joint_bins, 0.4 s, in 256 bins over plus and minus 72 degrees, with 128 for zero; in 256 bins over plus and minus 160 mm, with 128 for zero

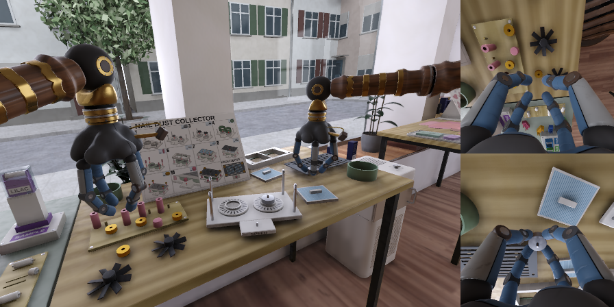R joints 87 57 -109 113 52 -88 -7, 508 -414 59, 0 0 -100, 77 64 0, 33, tips 0 -26 178, 27 0 178, 0 27 178, -26 0 179. L joints 67 47 -98 123 49 -106 87, 516 222 137, -1 1 -100, -83 -56 0, 36, tips 0 27 179, 28 0 179, 0 -28 179, -28 0 179. Torso joints 482. Base. Camera 8 219 378, 83 -47 -31, -51 -86 -6

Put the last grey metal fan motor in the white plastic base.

111 122 133 131 125 120 145 24 128 128 128 128 128 128 128 128 128 128 128 128 128 128 128 128 128 128 128 47 128 128 128 128 128 128 128 128 128 128 128 128 128 128 128 128
